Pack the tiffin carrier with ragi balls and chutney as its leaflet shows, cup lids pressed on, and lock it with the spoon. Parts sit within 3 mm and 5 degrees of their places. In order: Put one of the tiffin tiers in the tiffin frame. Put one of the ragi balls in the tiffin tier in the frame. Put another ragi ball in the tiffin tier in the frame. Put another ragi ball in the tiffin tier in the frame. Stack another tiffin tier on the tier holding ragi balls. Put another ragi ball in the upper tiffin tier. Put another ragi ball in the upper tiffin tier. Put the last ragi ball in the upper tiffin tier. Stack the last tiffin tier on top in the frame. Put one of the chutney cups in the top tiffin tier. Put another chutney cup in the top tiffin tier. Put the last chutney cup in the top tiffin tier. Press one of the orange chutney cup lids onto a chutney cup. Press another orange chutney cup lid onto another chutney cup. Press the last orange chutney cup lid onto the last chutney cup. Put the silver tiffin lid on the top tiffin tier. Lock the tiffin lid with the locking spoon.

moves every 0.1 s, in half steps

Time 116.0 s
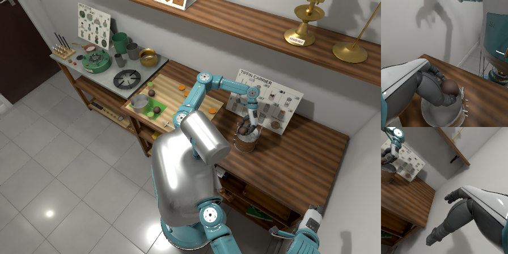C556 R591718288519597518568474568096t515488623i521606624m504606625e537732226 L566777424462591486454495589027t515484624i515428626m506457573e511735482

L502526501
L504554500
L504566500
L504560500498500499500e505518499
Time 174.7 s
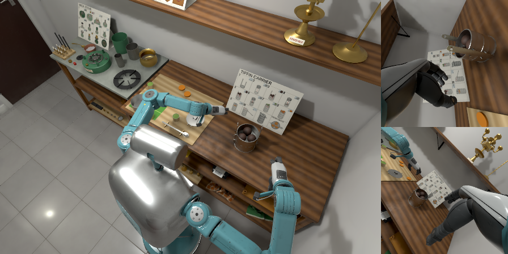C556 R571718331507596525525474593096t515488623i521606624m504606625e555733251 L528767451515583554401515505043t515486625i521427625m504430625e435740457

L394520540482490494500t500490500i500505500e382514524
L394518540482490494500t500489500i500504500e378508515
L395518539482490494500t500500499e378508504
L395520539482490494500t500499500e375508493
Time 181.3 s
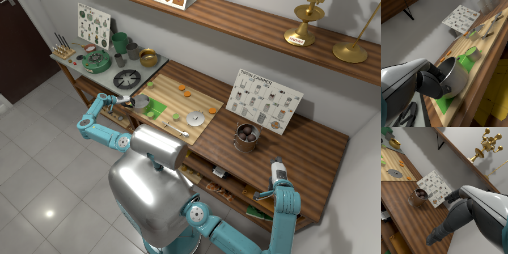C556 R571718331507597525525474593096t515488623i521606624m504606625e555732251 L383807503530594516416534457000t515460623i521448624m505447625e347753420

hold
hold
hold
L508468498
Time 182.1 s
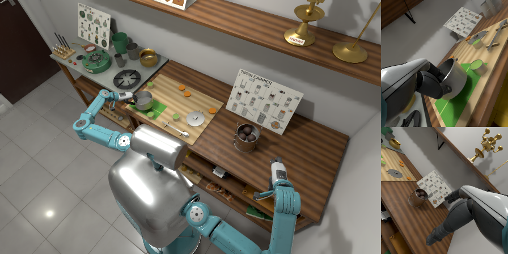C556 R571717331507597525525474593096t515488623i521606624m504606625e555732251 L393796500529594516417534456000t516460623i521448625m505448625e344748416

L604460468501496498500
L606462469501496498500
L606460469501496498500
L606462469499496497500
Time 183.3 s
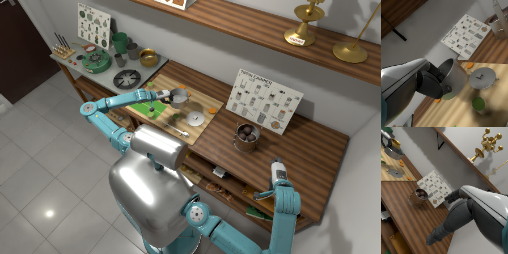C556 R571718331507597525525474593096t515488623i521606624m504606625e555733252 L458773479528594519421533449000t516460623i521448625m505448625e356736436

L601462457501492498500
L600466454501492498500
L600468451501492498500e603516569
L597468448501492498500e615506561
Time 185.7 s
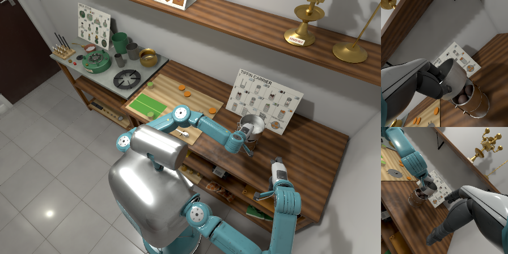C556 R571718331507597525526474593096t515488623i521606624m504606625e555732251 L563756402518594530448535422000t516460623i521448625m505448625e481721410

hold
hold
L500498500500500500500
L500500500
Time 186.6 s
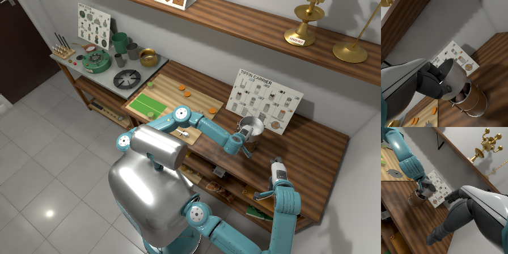C556 R571718331507597525525474593096t515488623i521606624m504606625e555732251 L563759402518594530447535422000t516460623i521448625m505448625e481722412

L498520543506514501500
L500518539503510502500
L503514534e491524527
L504512530e495526520
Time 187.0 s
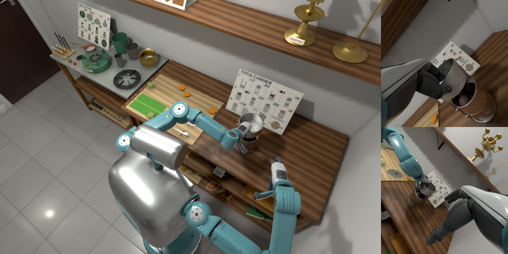C556 R571718331507597525525474593096t515488623i521606624m504606625e555732251 L563763411519593531441537428000t516460623i521448625m505448625e478725420

L502508520
hold
hold
hold
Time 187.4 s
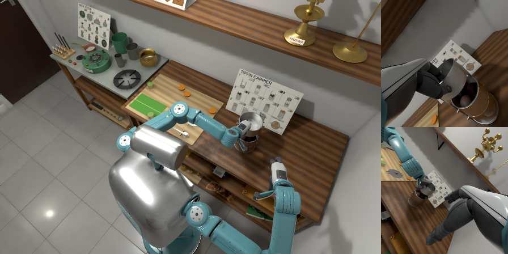C556 R571717331507597525525474593096t515488623i521606624m504606625e555733251 L563764414519593531441537428000t516460623i521448625m505448625e477727421

hold
L501516498501500498500
L501530498
L501540498e503532502
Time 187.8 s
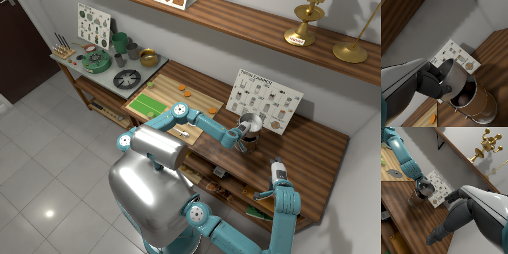C556 R571718331507597525525474593096t515488623i521606624m504606625e555733251 L564767414520593531441537428000t516460623i521448625m505448625e478729422

L500542500e502542504
L500540500
L500532500
L501518498
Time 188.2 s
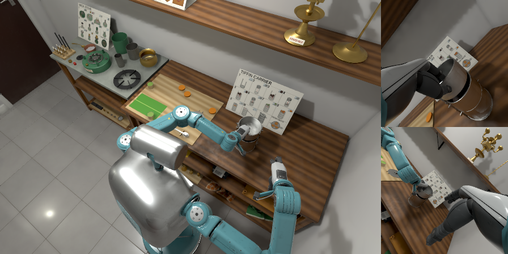C556 R571718331507597525525474593096t515488623i521606624m504606625e555733251 L564775414520593532441537428000t516460623i521448625m505448625e478736422

hold
hold
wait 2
L501502498498500499500
L500504500498498496500
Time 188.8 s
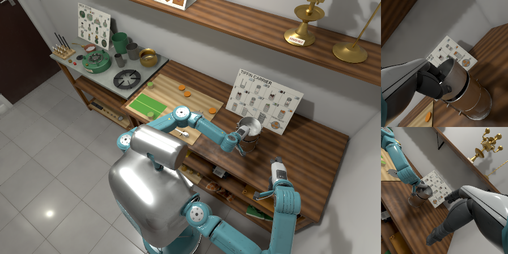C556 R571718331507597525525474593096t515488623i521606624m504606625e555733251 L564776414520593531441537428000t516460623i521448625m505448625e478737422

L500508500498498496500
L498508499497498498500
L498510499
L500512500
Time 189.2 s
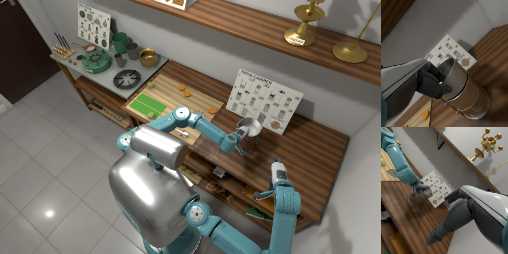C556 R571718331507597525525474593096t515488623i521606624m504606625e555733251 L564778414521593529442536427000t516460623i521448625m505448625e478738423

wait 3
Lt503484494i499510496m500506497
Lt500499500i500501500m500501500
Lt500501500i500499500m500499500
L501502498t500501500i500499500m500499500
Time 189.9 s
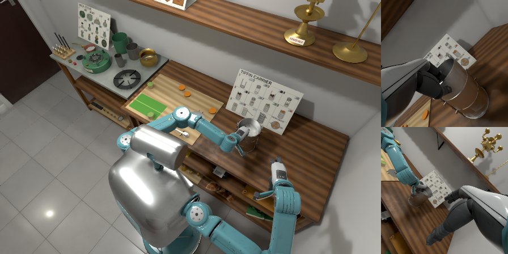C556 R571718331507597525525474593096t515488623i521606624m504606625e555733251 L564779414521593529442536427000t516461624i521447625m505447626e478738423

Lt500502499i500498499m500498499
Lt501502499i500498499m500498499
Lt500510500i500491500m500489500
Lt500510501i500488500m499488500
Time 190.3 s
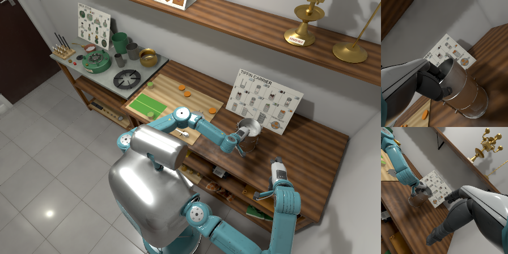C556 R571718331507597525525474593096t515488623i521606624m504606625e555733251 L564779414521593529442536427007t516465623i521443625m505443625e478739422

Lt499508501i500491501m499491500
hold
hold
hold
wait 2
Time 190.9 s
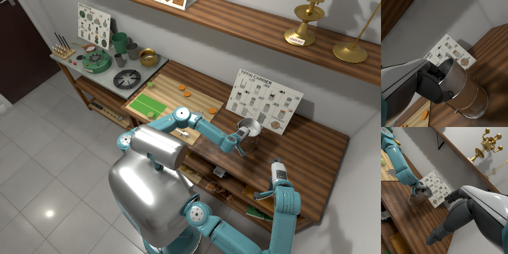C556 R571718331507597525525474593096t515488623i521606624m504606625e555733251 L564779414521593529442536427024t515473624i521434626m504434625e478739422

L499474502
L496446500
L477434496
L457436491e482460524
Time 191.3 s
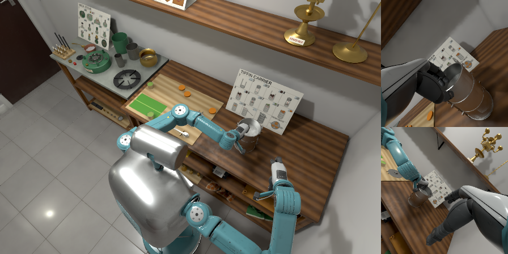C556 R571718331507597525525474593096t515488623i521606624m504606625e555733251 L561769413521593529442536427024t515473624i521434626m504434625e477734424

L440446488e475462532
L438460487e474464529
L458480492e483474518
L483492497
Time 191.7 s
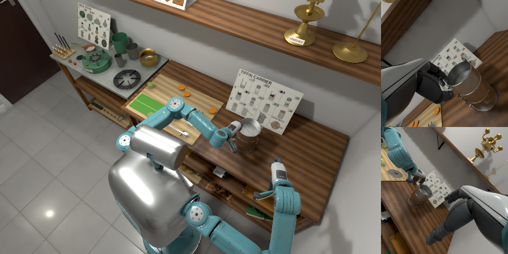C556 R571718331507597525525474593096t515488623i521606624m504606625e555732251 L551762411522593529442537427024t515473624i521434626m504434625e472727429

hold
hold
hold
Lt500501501i500498501
Lt500509502i499488502m500508494
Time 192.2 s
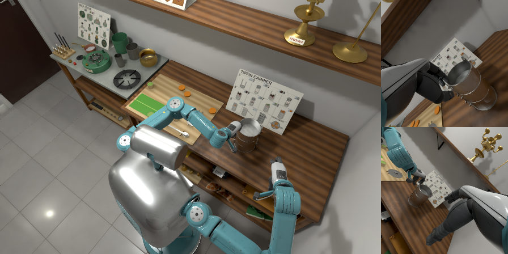C556 R571718331507597525525474593096t515488623i521606624m504606625e555733251 L551762411521593529442536427026t515474624i522432626m504434625e472727429

Lt500523502i497475501m501521476
Lt500533499i495467498m502522460
Lt501530497i495473496m502514459
Lt500520497m501503477
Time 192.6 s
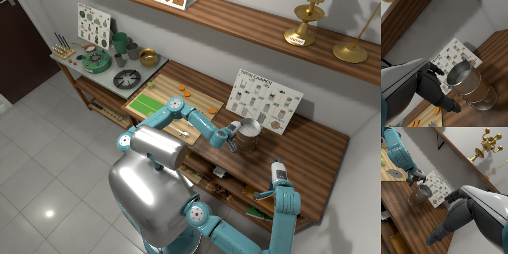C556 R571718331507597525525474593096t515488623i521606624m504606625e555733251 L551762411521593529442536427064t515506624i516398625m506457582e472727429

Li498494498m500501490
Lm500500495
Lm500499496
hold
hold
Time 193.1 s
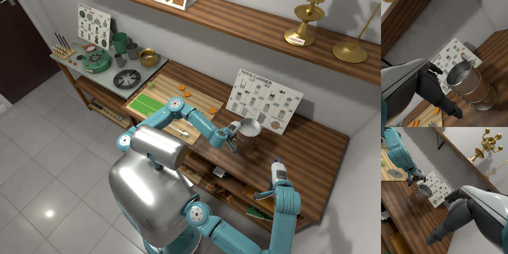C556 R571718331507597525525474593096t515488623i521606624m504606625e555733251 L551762411521593529442536427072t515512623i515394624m506456575e472727429

hold
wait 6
L476512518501500503500t500489502i500512502
L451524537502500508500t500484502i500517502
L432532553503500511500t500484501i500516501
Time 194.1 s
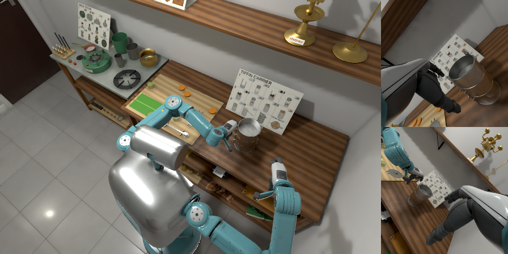C556 R571718331507597525525474593096t515488623i521606624m504606625e555733251 L544765416518593530441535427054t515501625i515408626m506456575e469728434

L425534558502500513500t500489500i500512500e443508559
L422536559503500515500t500491500i500505500e437504558
L422534559503500515500t500495500i500504500
L423536562503498515500t500495500i500504500m500500499
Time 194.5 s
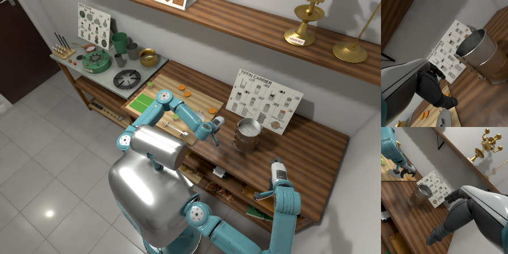C556 R571717331507596525525474593096t515488623i521606624m504606625e555732251 L527772429509594532438531428040t515491625i515416625m506456575e457730446

L423536562504498516500t501488499i501513499m500500497
L421536561505498519500t500500499i500502500m500501500e431504539
L422536559505498519500t500502500i500497500m500500501e433502533
L424536560505498519500e433506528
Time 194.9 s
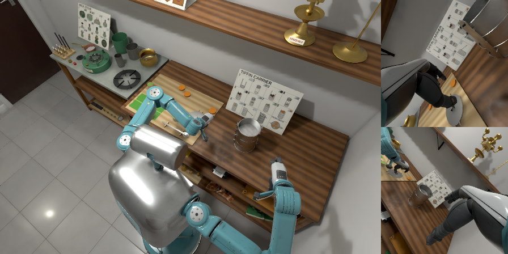C556 R571717331507596525525474593096t515488623i521606624m504606625e555732251 L512779440499594535435526428034t515487624i515420625m506457574e442732454

L424536560504498521500e429508526
L422536559503498523500e430508522
L422538559505498524500e435506516
L424538560507498525500
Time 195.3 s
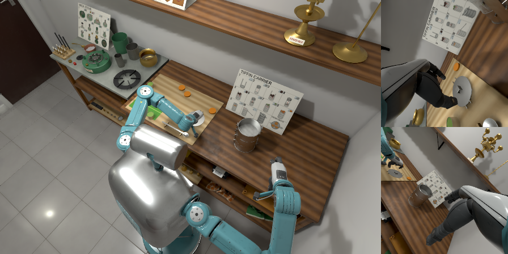C556 R571718331507597525525474593096t515488623i521606624m504606625e555732251 L494788455482590539432517429038t515490625i515417625m506456575e428733459

L424536560508496526500
L424536560509496528500
L424538560509496528500e451506504
L424538560509496528500e455504502
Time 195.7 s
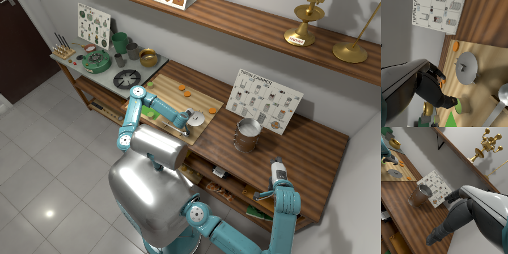C556 R571718331507597525525474593096t515488623i521606624m504606625e555733251 L477795468464582544431508428038t515490625i515417625m506456575e416735460

L427536559509496528500
L432534553508496526500
L443528543506496522500
L466518527504498514500
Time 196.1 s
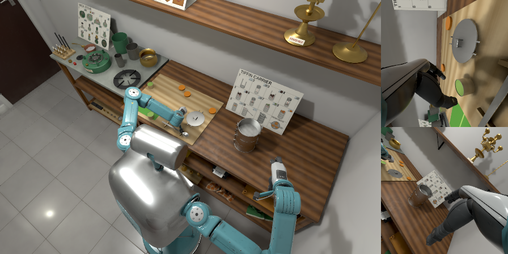C556 R571717331507597525525474593096t515488623i521606624m504606625e555733251 L463801478449572546433500426038t515490625i515417625m506456575e408738461

L488506509
hold
hold
hold
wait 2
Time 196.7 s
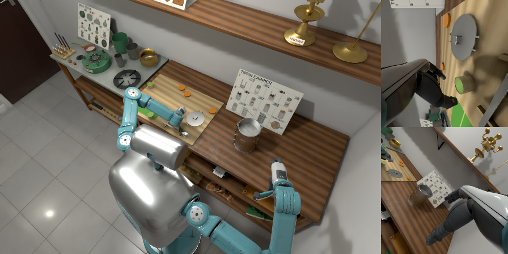C556 R571718331507597525525474593096t515488623i521606624m504606625e555733251 L462801479449572547433500426038t515490625i515417625m506456575e407738460

L500522500
L500542500
L500550500500498500500e518518501
L503542499
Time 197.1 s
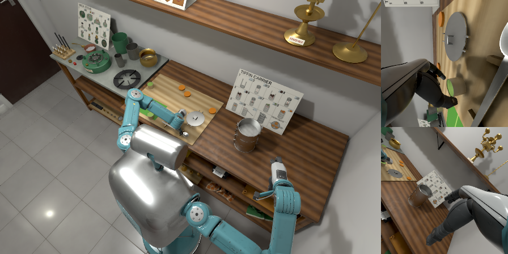C556 R571718331507597525525474593096t515488623i521606624m504606625e555733251 L462808479448572547433500426038t515490625i515417625m506456575e409741461

L501524498
L500508500
hold
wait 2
Lt500495500i500505500
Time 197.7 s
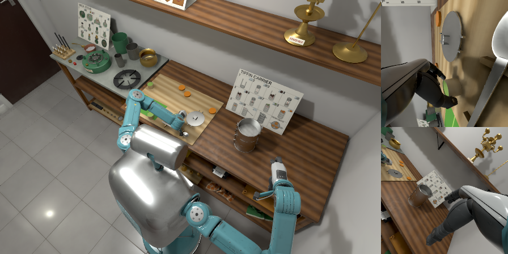C556 R571718331507597525525474593096t515488623i521606624m504606625e555733251 L463811479448572546433500426038t515490625i515417625m506456575e410742461

hold
Lt500495500i500505500
Lt500496500i500505500
Li500505500
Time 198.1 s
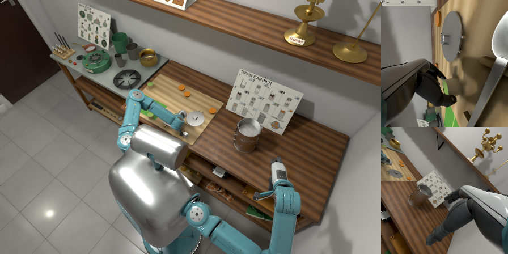C556 R571718331507597525525474593096t515488623i521606624m504606625e555733251 L463811479448572546433500426030t515485625i515423625m506456575e410742461

Lt500496500i500505500
Lt500499500i500501500
Lt500495499i500504499m500500498
Lt500494499i500506499m500500497
Lt500493499i500507499m500500497
Lm500500497
Lt500493499m500500497
Lm500500497
